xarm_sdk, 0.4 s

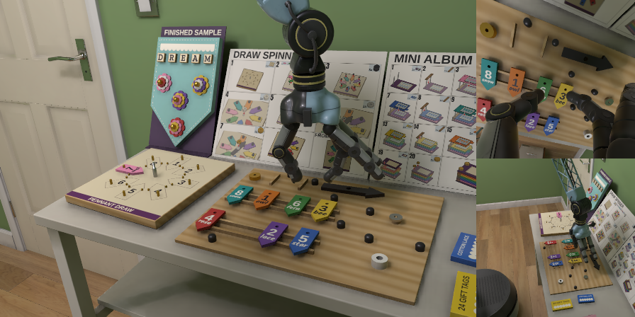R 684 -395 86, 0 -2 -100, 15 -99 2, 41, tips 0 -34 176, 30 123 158, 0 31 178, -30 124 157. Camera -135 -589 495, 84 36 -40, 36 -93 -8
arm.set_servo_cartesian([684.2, -395.0, 86.3, 178.8, 0.2, 8.5])
arm.set_gripper_position(228)
arm.move_thumb(0.0, -33.6, 176.1)
arm.move_index(30.3, 123.1, 158.4)
arm.move_middle(0.0, 30.7, 178.1)
arm.move_ring(-30.3, 124.0, 157.4)

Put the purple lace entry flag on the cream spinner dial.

arm.set_servo_cartesian([681.1, -426.6, 55.6, 178.6, -0.3, -7.5])
arm.set_gripper_position(224)
arm.move_thumb(0.0, -33.8, 176.4)
arm.move_index(30.3, 125.7, 155.9)
arm.move_middle(0.0, 30.3, 178.0)
arm.move_ring(-30.3, 123.4, 157.9)
